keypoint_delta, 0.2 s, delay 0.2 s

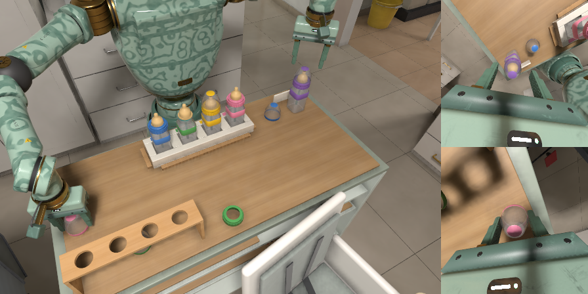R -361 686 344, 1 100 0, -98 1 -21, 54. L 254 501 765, 0 100 -1, -95 0 30, 66. Base. Camera 725, 0 76 65, 100 0 0

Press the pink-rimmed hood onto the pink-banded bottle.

R551451547496501495506501507 L500500500 B500500500
